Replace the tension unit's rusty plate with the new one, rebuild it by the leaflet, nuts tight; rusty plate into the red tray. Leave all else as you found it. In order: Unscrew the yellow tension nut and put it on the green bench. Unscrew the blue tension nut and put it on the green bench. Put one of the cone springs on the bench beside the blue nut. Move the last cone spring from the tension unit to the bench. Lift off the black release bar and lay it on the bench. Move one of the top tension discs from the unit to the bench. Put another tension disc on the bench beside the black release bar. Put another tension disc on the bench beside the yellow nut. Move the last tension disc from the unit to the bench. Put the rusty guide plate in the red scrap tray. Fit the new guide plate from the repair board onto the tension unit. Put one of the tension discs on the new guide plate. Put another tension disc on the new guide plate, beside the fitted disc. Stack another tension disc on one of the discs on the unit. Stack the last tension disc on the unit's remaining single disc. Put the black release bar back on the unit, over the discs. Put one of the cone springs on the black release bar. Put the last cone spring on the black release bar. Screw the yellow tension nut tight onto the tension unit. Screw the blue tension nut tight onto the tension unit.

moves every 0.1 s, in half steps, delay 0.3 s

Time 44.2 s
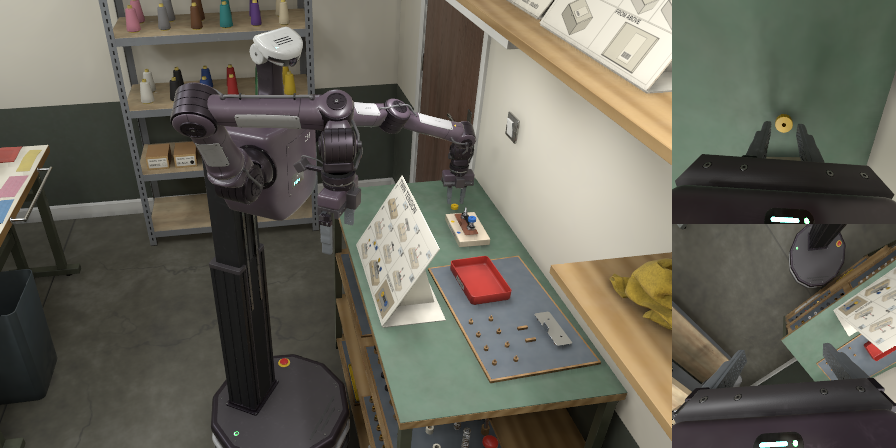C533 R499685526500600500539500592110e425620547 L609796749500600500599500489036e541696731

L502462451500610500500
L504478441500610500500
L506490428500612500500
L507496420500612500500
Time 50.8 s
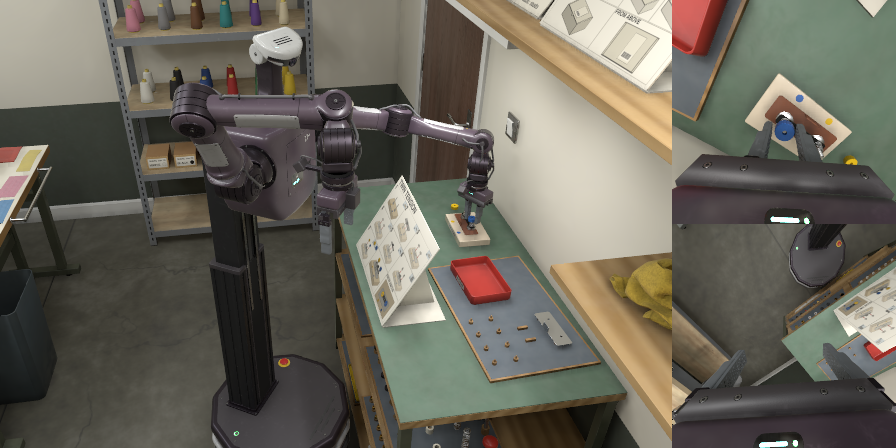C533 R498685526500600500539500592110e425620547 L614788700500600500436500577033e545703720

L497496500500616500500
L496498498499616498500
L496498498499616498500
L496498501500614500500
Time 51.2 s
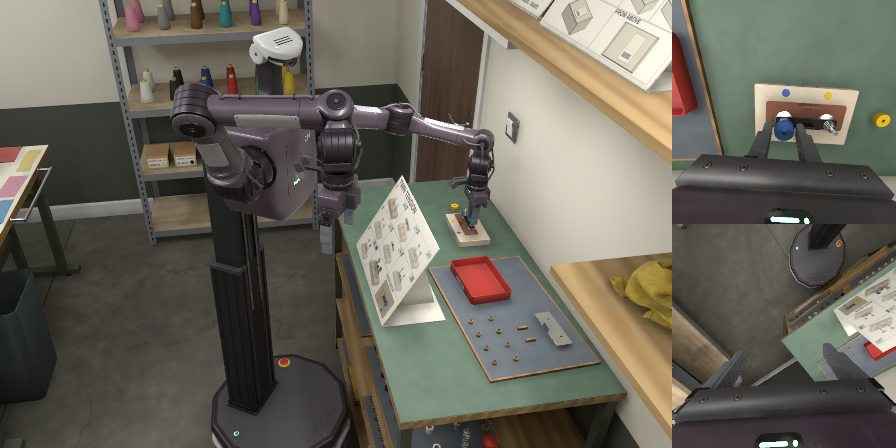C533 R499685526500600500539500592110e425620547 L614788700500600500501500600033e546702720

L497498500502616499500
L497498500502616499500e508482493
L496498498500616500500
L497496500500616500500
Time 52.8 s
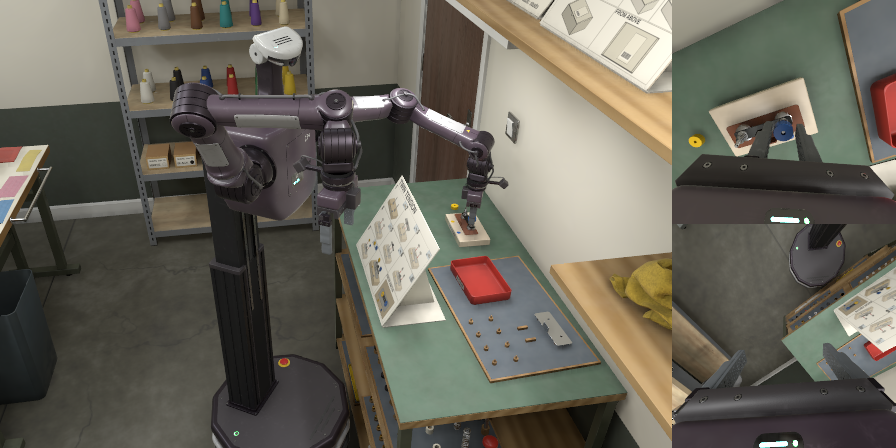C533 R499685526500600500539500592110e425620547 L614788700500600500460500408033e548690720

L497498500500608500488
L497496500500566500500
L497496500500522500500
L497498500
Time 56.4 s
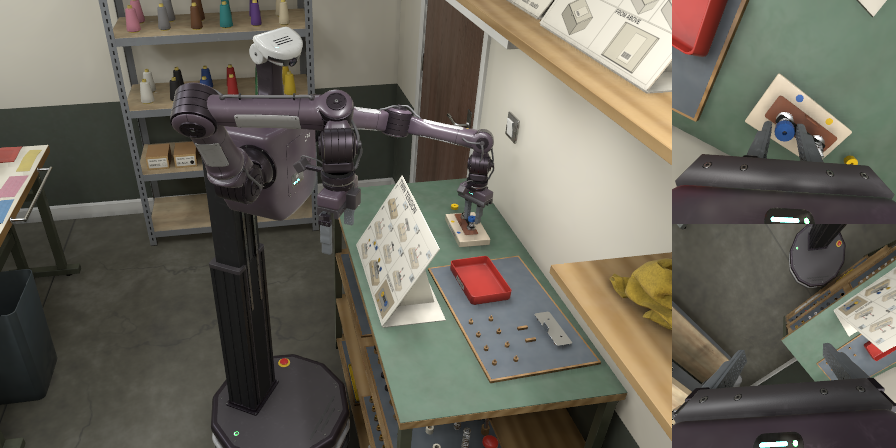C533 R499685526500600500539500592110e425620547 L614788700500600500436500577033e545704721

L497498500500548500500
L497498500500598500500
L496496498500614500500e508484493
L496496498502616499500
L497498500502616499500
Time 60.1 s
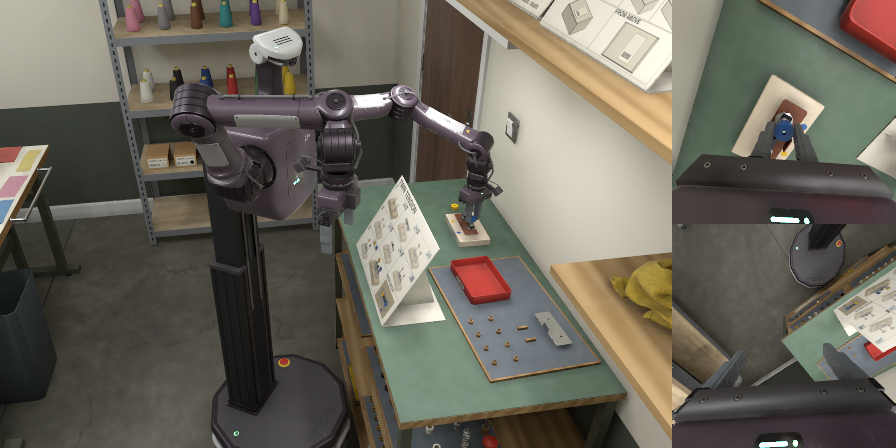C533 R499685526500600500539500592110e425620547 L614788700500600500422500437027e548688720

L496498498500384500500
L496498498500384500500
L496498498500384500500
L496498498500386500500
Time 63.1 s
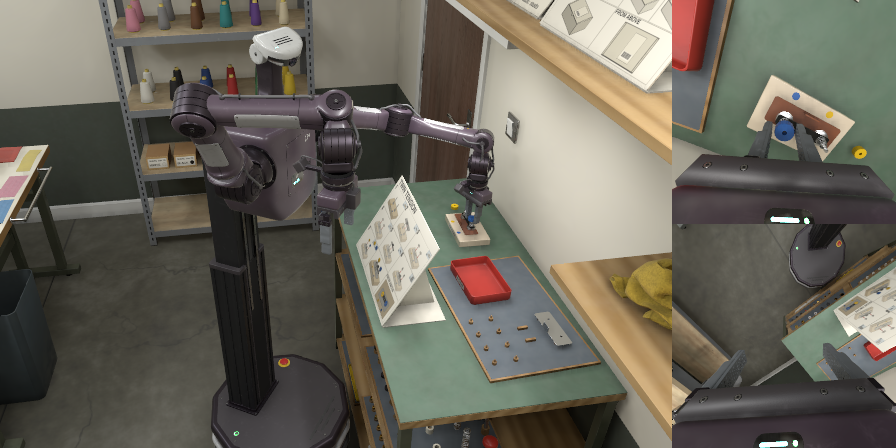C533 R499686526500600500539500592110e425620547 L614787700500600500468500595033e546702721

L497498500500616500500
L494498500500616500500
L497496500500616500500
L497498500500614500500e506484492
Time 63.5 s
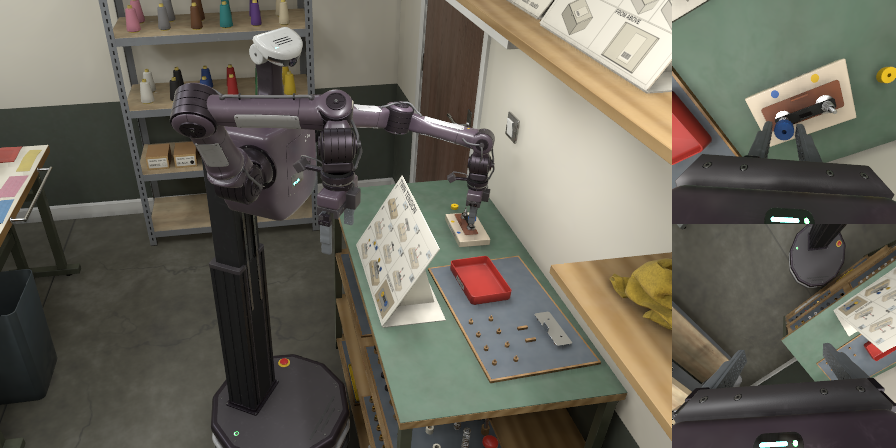C533 R499685526500600500539500592110e425620547 L614788700500600500544500590033e546701721

L497498500500614500500
L496498501500616500500
L496498498499616498500
L497498500500616500500
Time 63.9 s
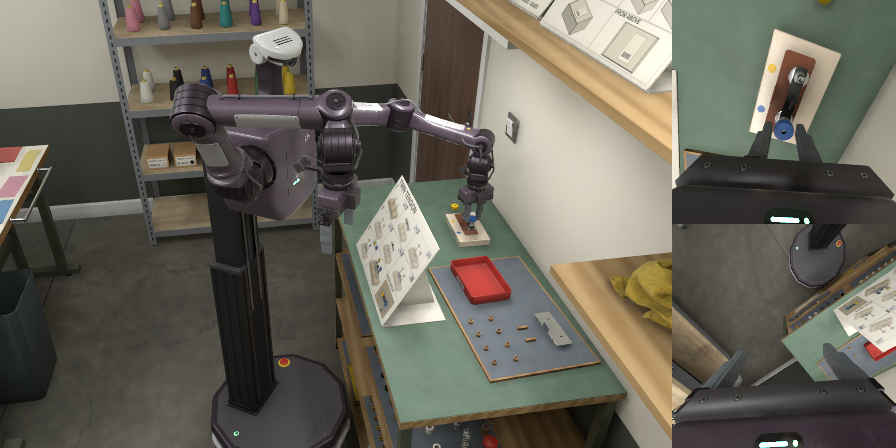C533 R499685526500600500539500592110e425620547 L614788700500600500599500513033e547697721

L497498500500616500500
L497496500500616500500
L496496501500614500500e506484492
L496498498499614498500
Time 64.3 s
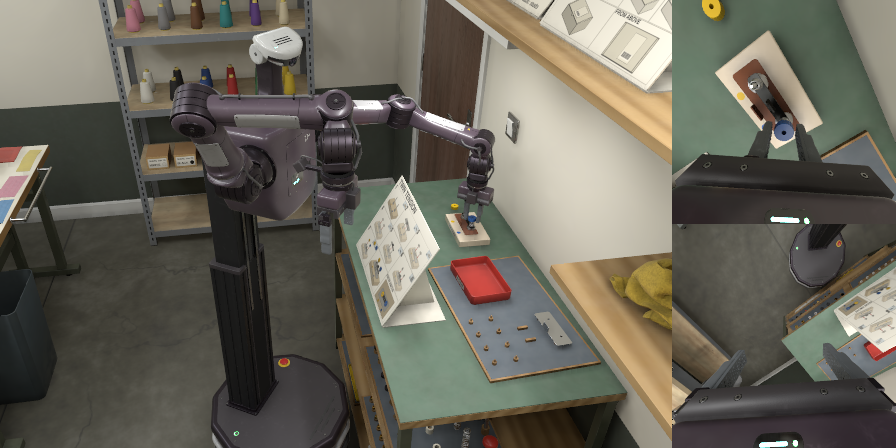C533 R498685526500600500539500592110e425620547 L614788700500600500572500431033e547695721

L496498498499616498500
L497498500500616500500
L497498500500616500500
L497498500500616500500
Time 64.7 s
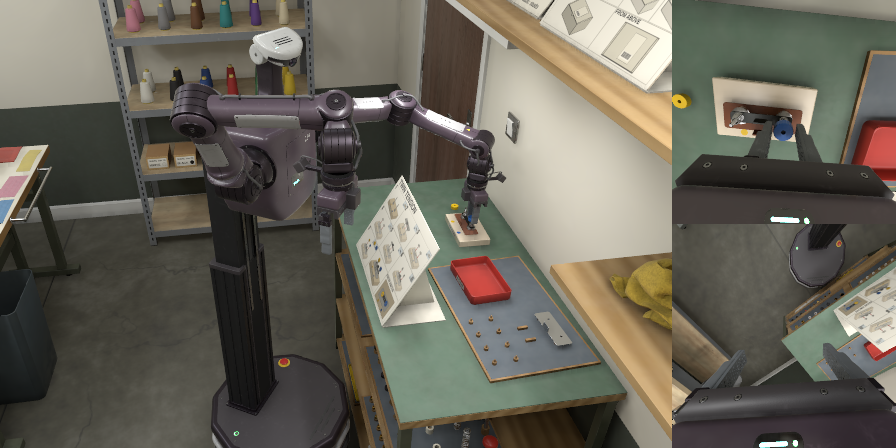C533 R499686526500600500539500592110e425620547 L614788700500600500504500400033e548692721

L497498500500614500500e508480485
L497496500499614498500
L497496500499608498488
L497498500500566500500
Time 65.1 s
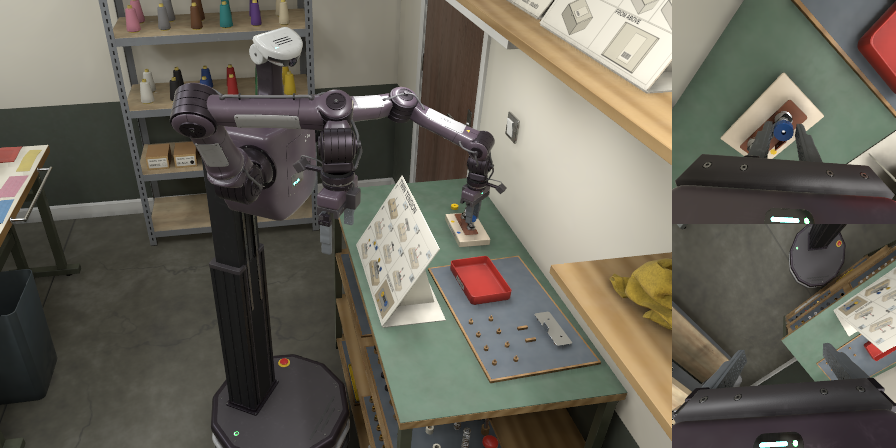C533 R499685526500600500539500592110e425620547 L614788700500600500425500434033e548689720

L496498498500522500500
L497498500
hold
hold
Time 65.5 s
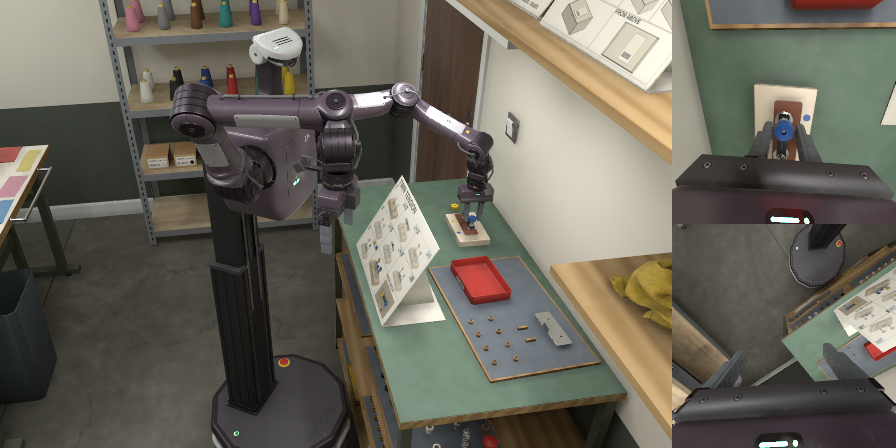C533 R498685526500600500539500592110e425620547 L614788700500600500400500491033e549685719

L497498500500492500500
L497498500500452500500
L497498500500408500500
L497498500500388500500
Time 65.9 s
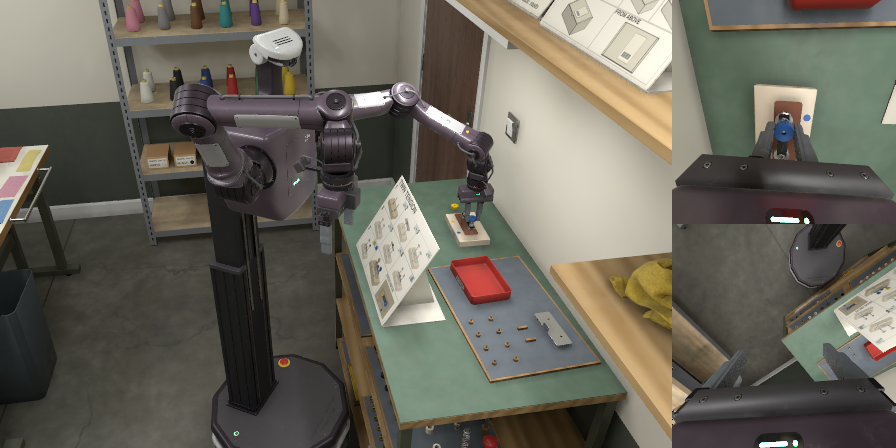C533 R498685526500600500539500592110e425620547 L614788700500600500401500490026e549685719

L496498501500384500500
L496498501500384500500
L494498500500384500500
L496498498500384500500
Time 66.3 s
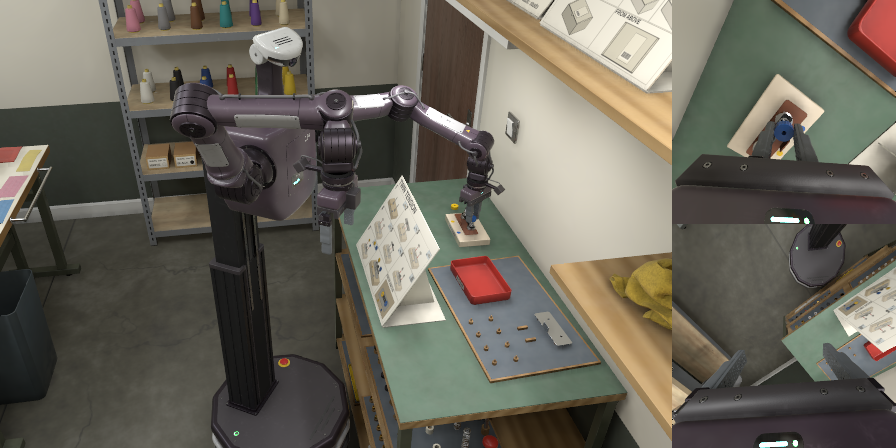C533 R499685526500600500539500592110e425620547 L614787700500600500438500422026e548689720

L496498498500384500500
L496498498500384500500
L496498498500386500500
L496498498500386500500e501510492
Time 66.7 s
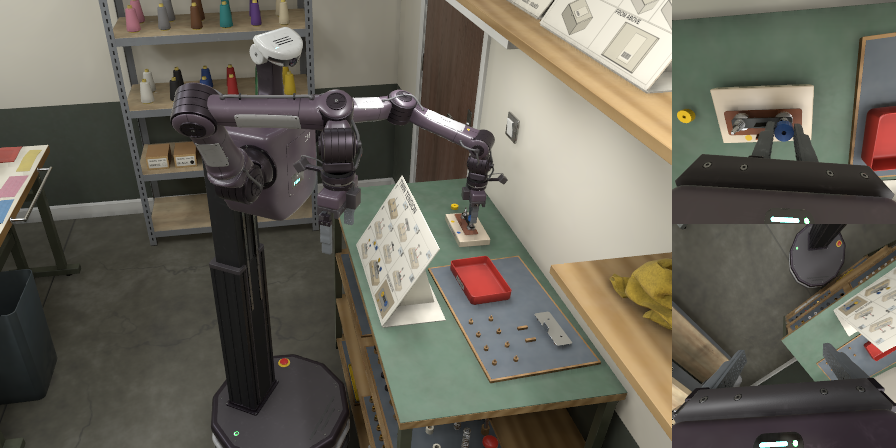C533 R499685526500600500539500592110e425620547 L614787700500600500522500402026e547693721

L496498498500384500500
L496498498500384500500
L496498498500384500500
L497498497500384500500
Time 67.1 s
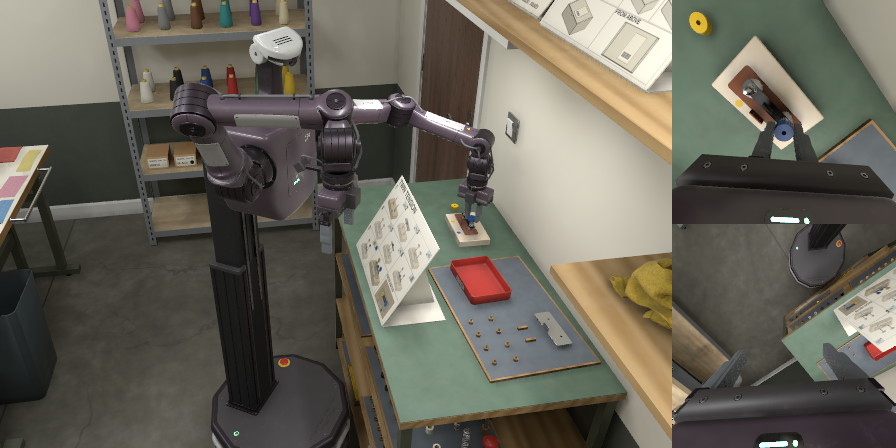C533 R499685526500600500539500592110e425620546 L614787700500600500589500455026e547695721

L497498497499386498500
L497498497499386498500
L497498497500384500500
L497498497500384500500
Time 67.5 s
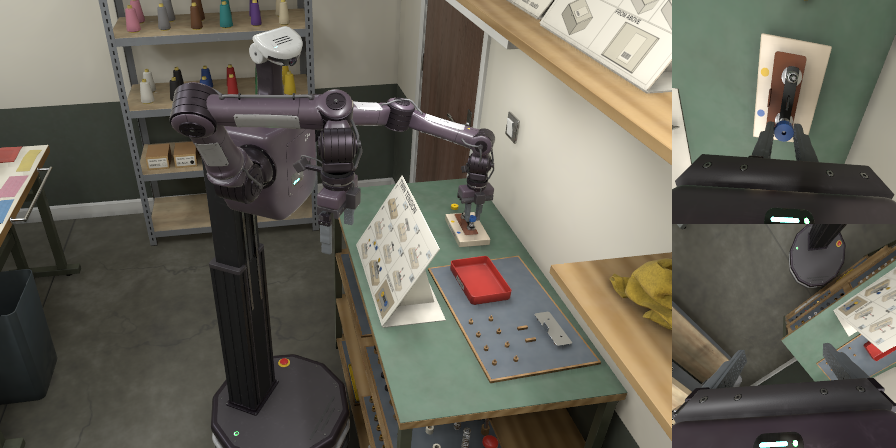C533 R498685526500600500539500592110e425620546 L614787700500600500592500540026e546698721

L497498497499384498500e502506496
L499498498499384498500
L499498498500384500500
L499498498500384500500
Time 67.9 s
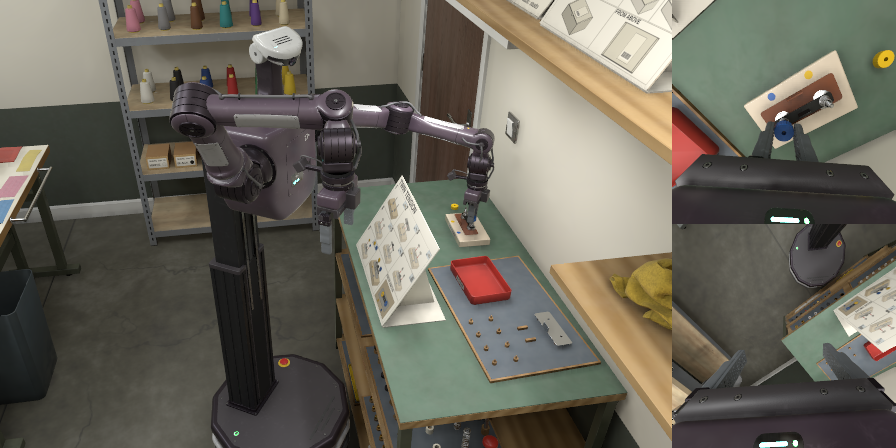C533 R498685526500600500539500592110e425620546 L614787700500600500538500593026e546701721

L499498498499392498510
L499498498500434500507
L499498498500478500500
hold
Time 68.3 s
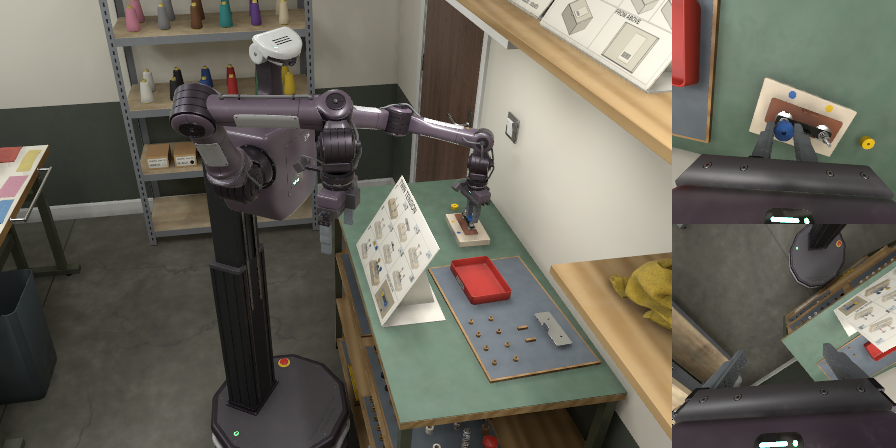C533 R498685526500600500539500592110e425620547 L614787700500600500444500583026e545703721

hold
hold
L496498501
hold
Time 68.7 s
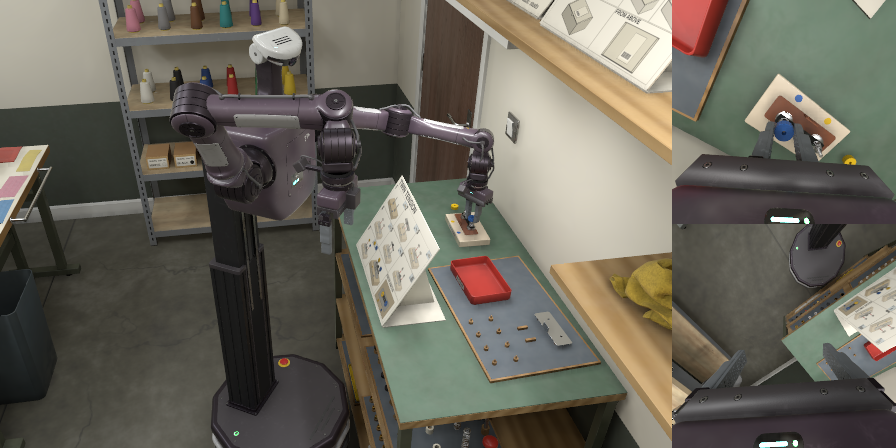C533 R498685526500600500539500592110e425620547 L614787700500600500436500577033e546703720

hold
hold
hold
L497498500500548500500
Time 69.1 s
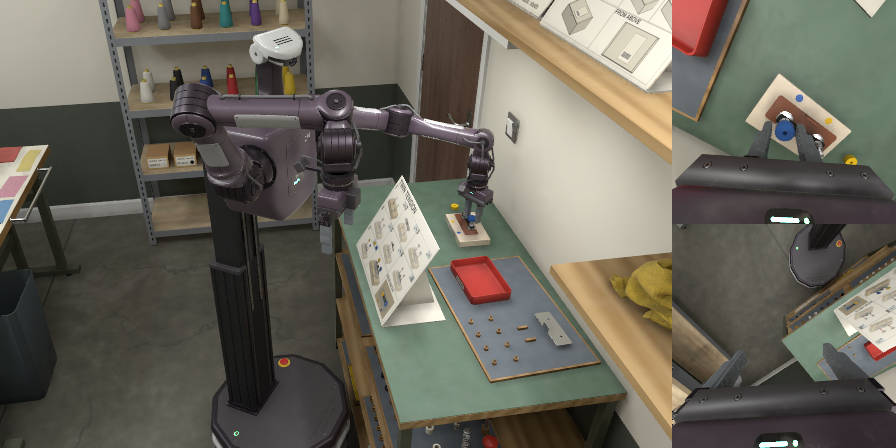C533 R499685526500600500539500592110e425620547 L614787700500600500437500577033e545703720

L497498500500598500500
L497496500500614500500
L497496500500614500500
L497498500499616498500
L497498500499616498500e506482498
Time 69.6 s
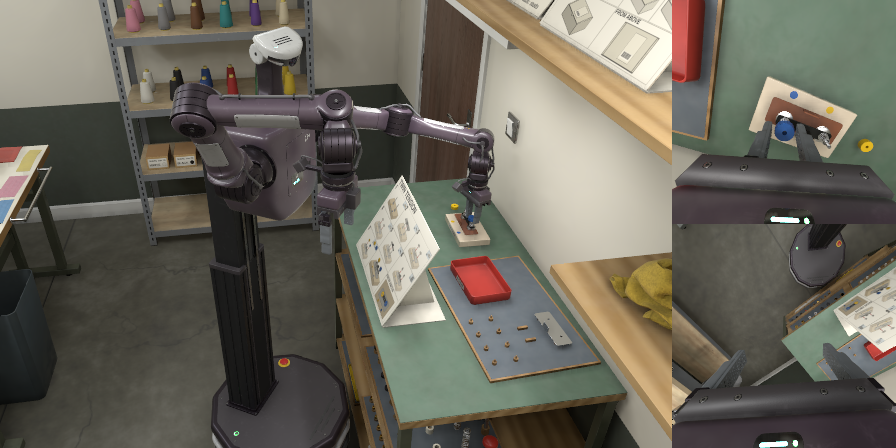C533 R499685526500600500539500592110e425620547 L614787700500600500479500598033e546702720

L496498501502616499500
L496496498502616499500
L496498498500614500500
L497498500500614500500
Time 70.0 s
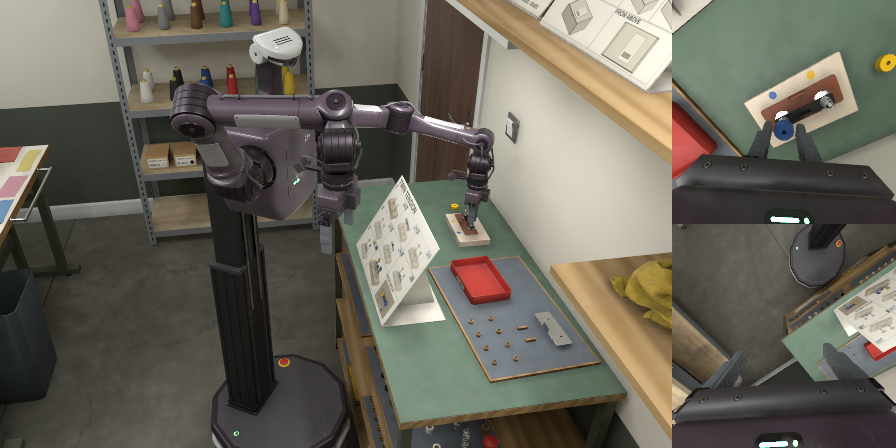C533 R499685526500600500539500592110e425620547 L614787700500600500553500585033e546700721

L497498500500616500500
L497496500500616500500
L497498500500616500500
L497498500500616500500
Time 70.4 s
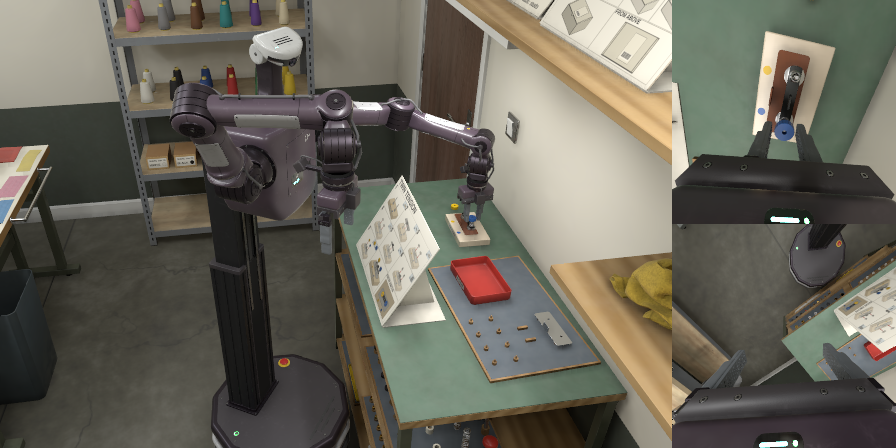C533 R499685526500600500539500592110e425620547 L614787700500600500600500502033e547696721

L497498500499614498500
L496496498499616498500e506482495
L496498501500616500500
L497498500502616499500
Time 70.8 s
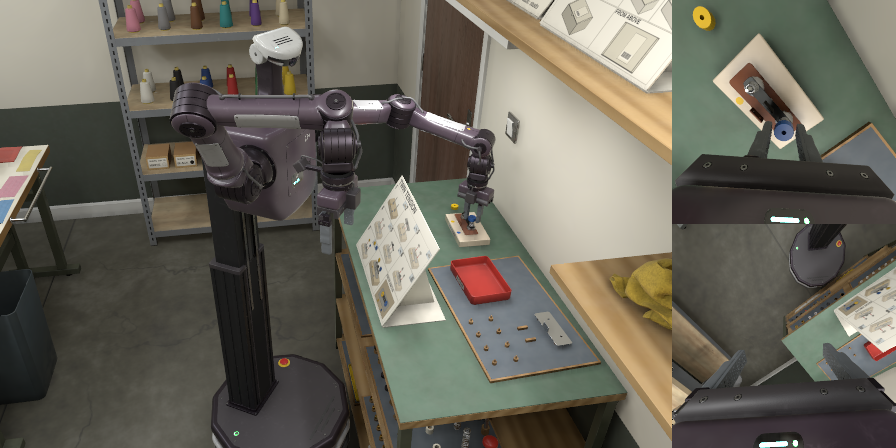C533 R499685526500600500539500592110e425620547 L614787700500600500573500431033e547695721

L497498500500614500500
L497496500500614500500
L497498500499614498500
L496498498500616500500
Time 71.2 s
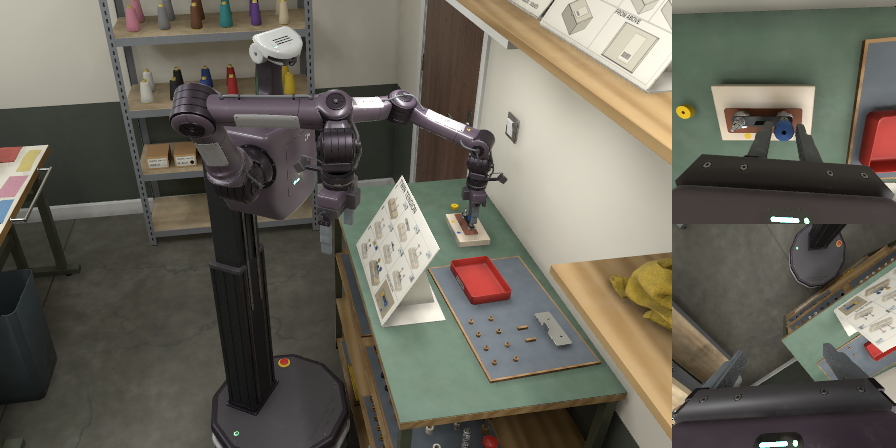C533 R498685526500600500539500592110e425620546 L614787700500600500481500402033e548690720

L497498500500616500500
L496498498500608500488
L497498500500566500500
L497496500500522500500
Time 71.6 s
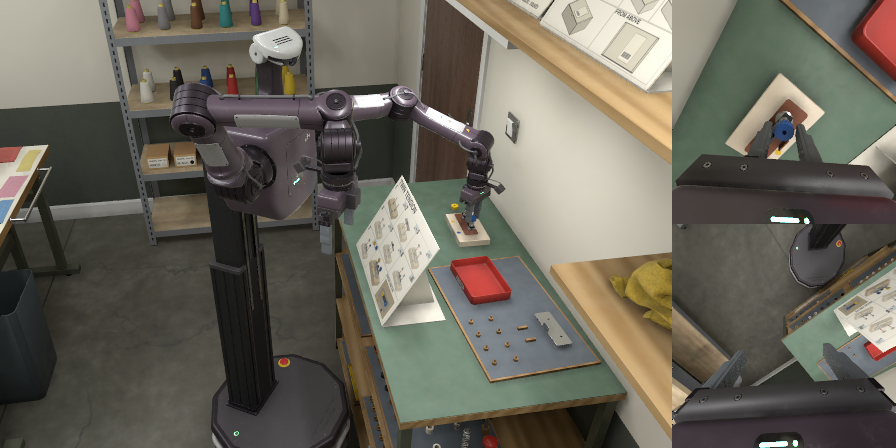C533 R499685526500600500539500592110e425620546 L614787700500600500418500442033e548688720

hold
L497496500500492500500
L497496500500450500500e503502492
L497496500499406498494
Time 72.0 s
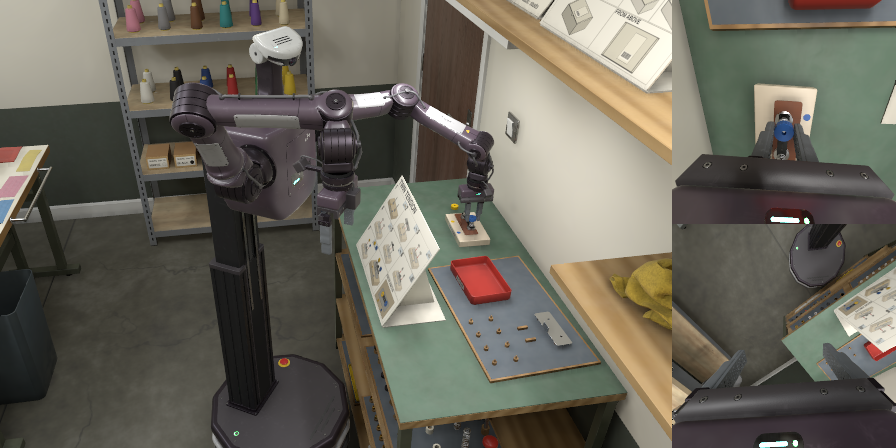C533 R499685526500600500539500592110e425620546 L614787700500600500400500490027e549686719

L497496500500388500500
L497496500500386500500
L497496500500384500500
L496496498500384500500
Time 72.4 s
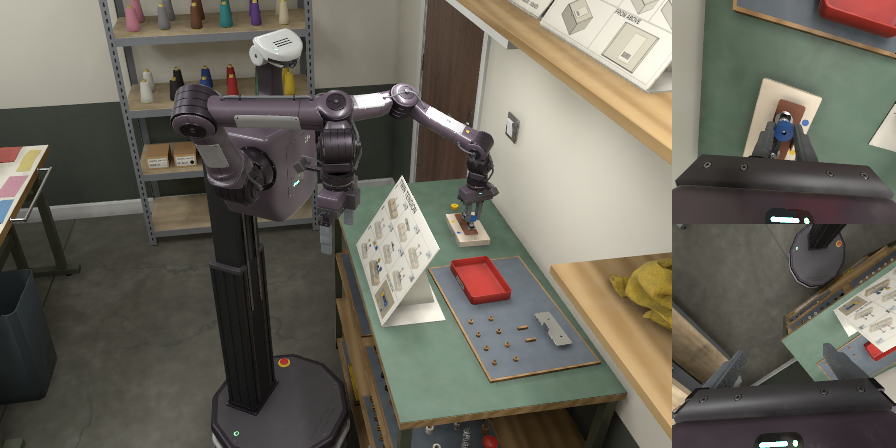C533 R498686526500600500539500592110e425621547 L614787700500600500411500455026e549686720

L496496498502384499500
L496496498500384500500
L496496498500386500500
L496496498500386500500
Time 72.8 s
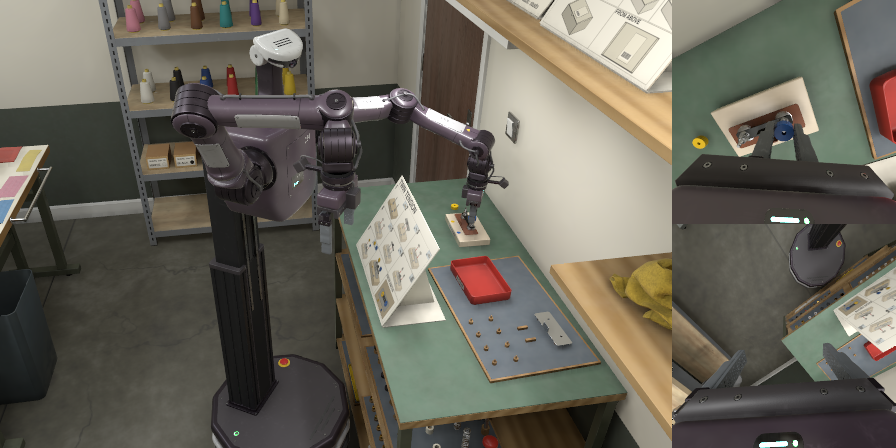C533 R499685526500600500539500592110e425621547 L614787700500600500489500401026e548691721

L496496498500384500500
L496496498500384500500e502510490
L496496498500384500500
L496496498500384500500
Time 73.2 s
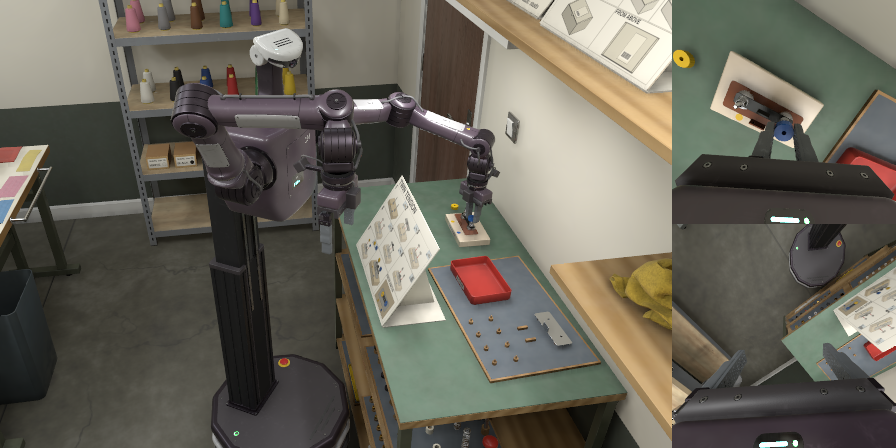C533 R499685526500600500539500592110e425621547 L614787700500600500569500428026e547695721

L496496498500384500500
L497496497500384500500
L497496497500386500500
L497496497500386500500
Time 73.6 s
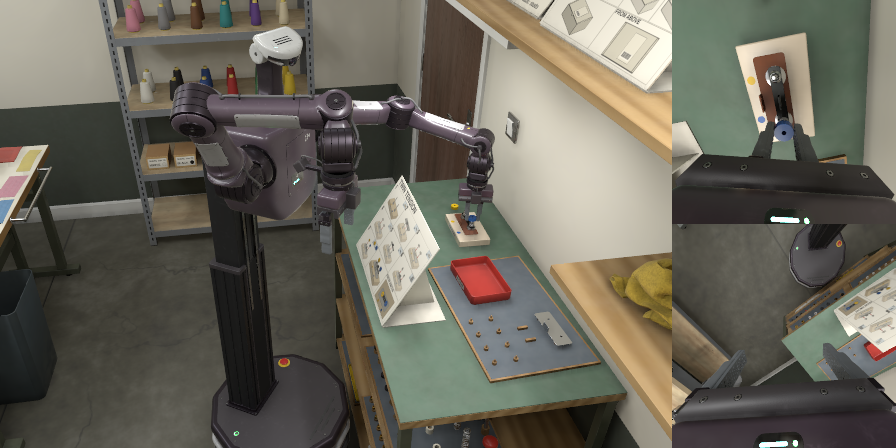C533 R499686526500600500539500592110e425620547 L614787700500600500600500509026e546697721

L497496497500384500500
L499496498500384500500
L496496498500384500500e505504490
L496498498499384498500
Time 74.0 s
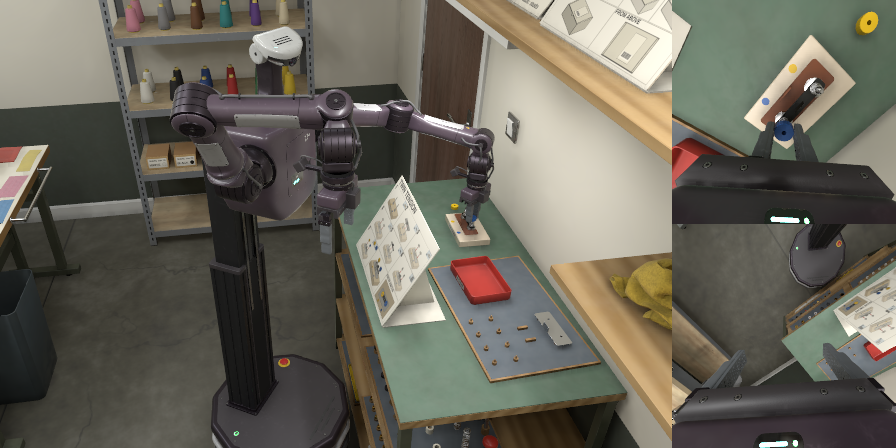C533 R499685526500600500539500592110e425620547 L614787700500600500557500582026e546701721

L497498500499386498500
L497498500500394500500
L497494500500434500500
L497488500500476500500
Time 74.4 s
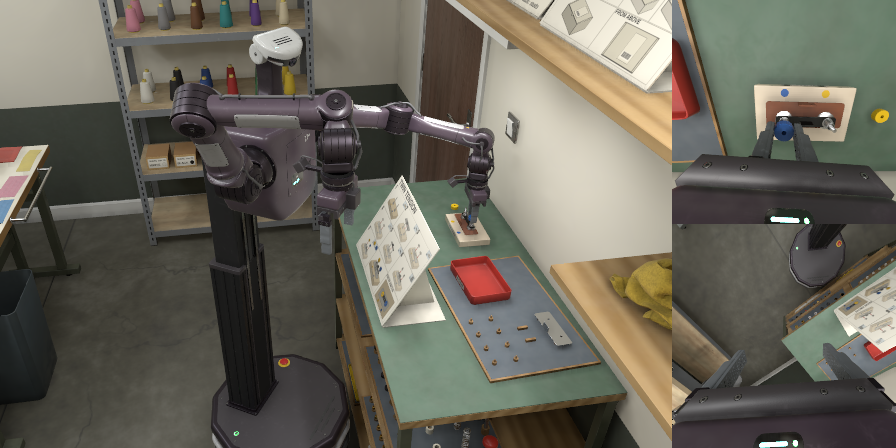C533 R499686526500600500539500592110e425620547 L614787700500600500483500598026e546701721

hold
hold
hold
L497478500e503484500
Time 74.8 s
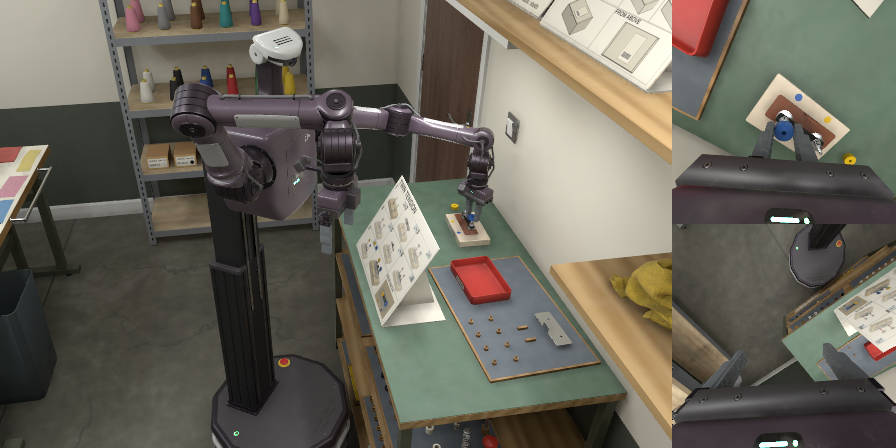C533 R499685526500600500539500592110e425620547 L614786700500600500436500577026e545703721

L494458500500506500500e504466507
L481460503500534500500e494470521
L464472508500564500500e486474536
L442484513500582500500e475464554
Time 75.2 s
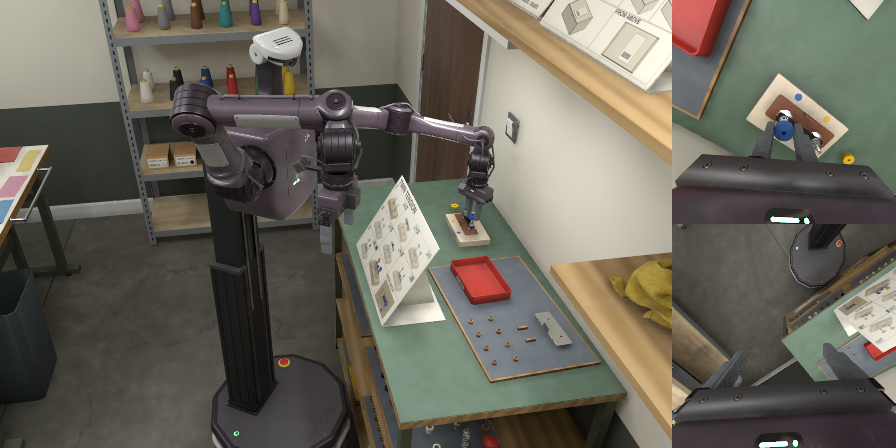C533 R499686526500600500539500592110e425620547 L614784700500600500436500577026e545701721

L425494518500590500500e465456563
L425504515500594500500e462472554
L437510513500596500500e474488537
L451522508501598502500
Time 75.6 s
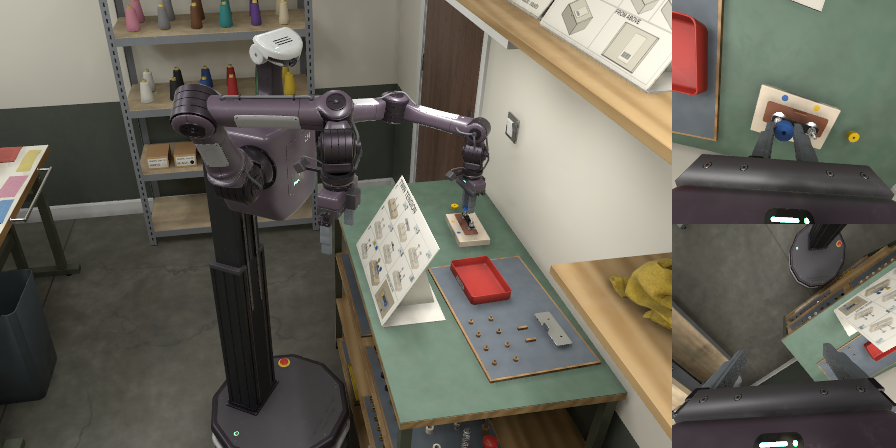C533 R499686526500600500539500592110e425620547 L607778701500600500474500596026e542694731

L463534506500598500500
L468548506500598500500
L476560505500596500500
L483570505500594500500
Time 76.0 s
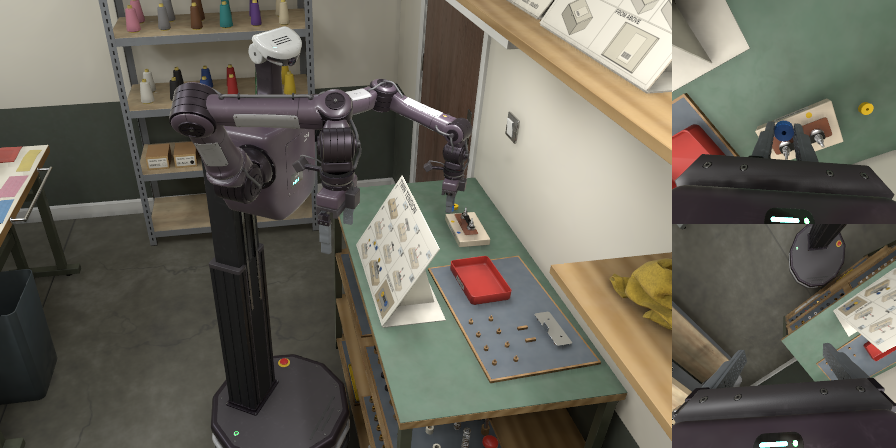C533 R498685526500600500539500592110e425620547 L593782705500600500554500584026e533690742

L489574502500586500500
L494562500500554500500
L499544498
L497524500
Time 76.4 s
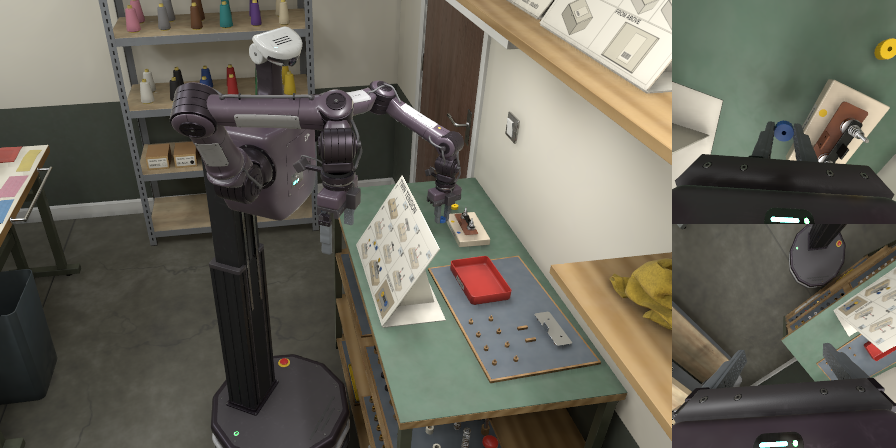C533 R498685526500600500539500592110e425620547 L589794706500600500594500535026e533692742

L497510500500500497510
L497502500
L497500500500500500500
hold
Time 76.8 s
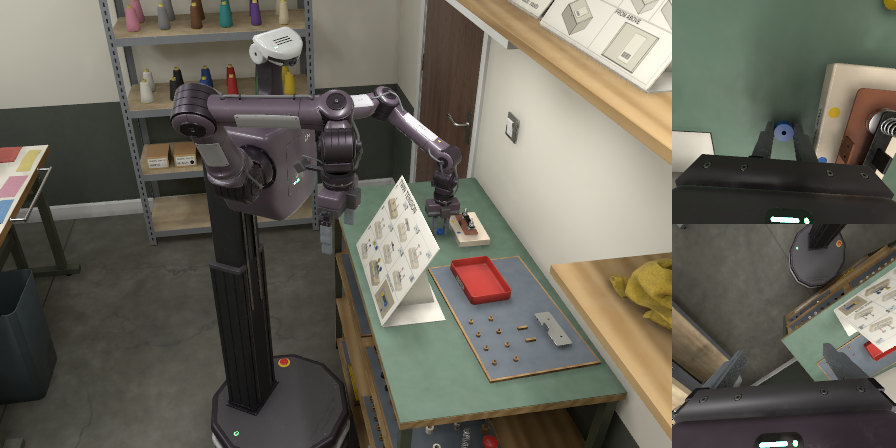C533 R499686526500600500539500592110e425620547 L588805706499600500599501512026e535696739

hold
hold
L497496500
hold
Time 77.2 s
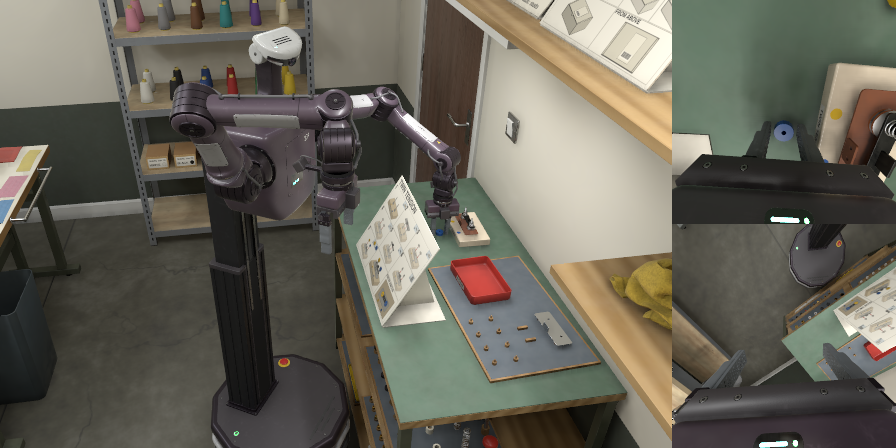C533 R498685526500600500539500592110e425620547 L588806706500600500599500512036e535696739

hold
hold
hold
L497482500
